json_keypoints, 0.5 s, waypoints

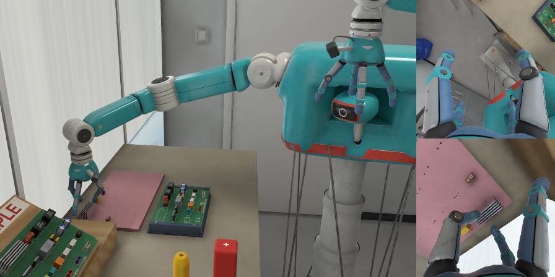R 265 -760 918, -3 0 -100, 14 -99 -1, 29, tips 0 -21 124, 92 0 112, 0 21 124, -96 0 109. L 349 -56 1304, 0 0 -100, 0 -100 0, 126, tips 0 73 123, 73 0 123, 0 -73 123, -73 0 123. Base. Camera 1194 -164 1512, -91 -22 -35, -24 97 2
{"right": {"points": [269.1, -760.4, 1038.2, 261.8, -735.9, 918.4, 268.6, -784.4, 918.1], "thumb": [0.0, -21.2, 123.6], "index": [92.3, 0.0, 112.0], "middle": [0.0, 21.1, 123.6], "ring": [-96.0, 0.0, 108.6]}, "left": {"points": [349.5, -56.0, 1424.0, 349.4, -129.1, 1304.0, 349.4, 17.0, 1304.0], "thumb": [0.0, 72.7, 123.1], "index": [72.8, 0.0, 123.1], "middle": [0.0, -72.8, 123.1], "ring": [-72.8, 0.0, 123.1]}, "base": [0.0, 0.0, 0.000]}

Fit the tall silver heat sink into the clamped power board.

{"right": {"points": [268.3, -758.9, 1013.4, 261.4, -742.2, 893.4, 266.4, -777.9, 893.5], "thumb": [0.0, -14.3, 122.6], "index": [95.0, 0.0, 108.9], "middle": [0.0, 14.5, 122.7], "ring": [-95.4, 0.0, 109.3]}, "left": {"points": [349.9, -56.0, 1423.8, 349.7, -129.1, 1303.8, 349.6, 17.0, 1303.8]}, "base": [0.1, 0.0, 0.000]}
